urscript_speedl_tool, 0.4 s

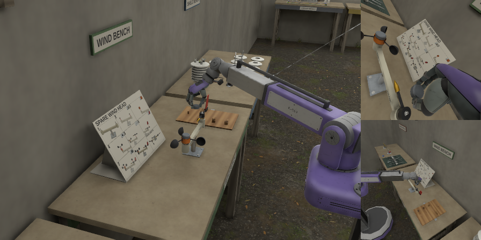R 95 727 1661, 0 100 4, -97 1 -24, 28, tips 15 25 122, 23 68 123, 6 66 123, -8 29 64, -17 31 56. Base. Camera 938, 1 44 90, 100 -2 0

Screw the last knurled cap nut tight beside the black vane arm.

speedl(in_tool([-0.026, -0.077, 0.040, 0.01, -0.04, -0.11]), a=5)
rq_move(220)
set_thumb([0.000, 0.000, 0.000])
set_index([0.000, 0.000, 0.000])
set_middle([0.000, 0.000, 0.000])
set_ring([0.000, 0.000, 0.000])
set_little([0.000, 0.000, 0.000])
set_base([0.000, 0.000, 0.000])
